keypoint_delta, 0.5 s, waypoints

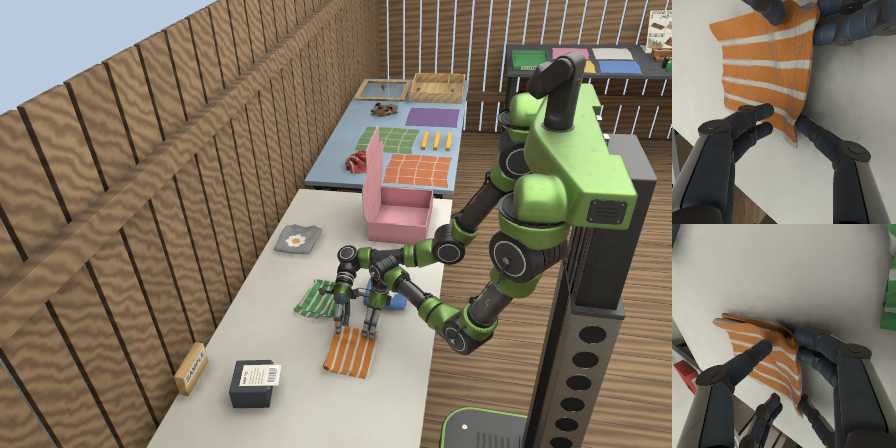R -74 1266 1240, -13 83 -54, 20 56 81, 25, tips 0 -22 145, 12 20 146, -12 20 147. L 23 1265 1216, -30 82 -49, 16 55 82, 24, tips 0 21 146, 12 -19 147, -12 -19 147. Base. Camera 1299, -4 56 82, 100 7 0

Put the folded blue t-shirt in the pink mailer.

R501497503497492488502507510t500494500i500506500m500507500 L500497502503507512498492489t500507500i500492500m500492500 B500500500
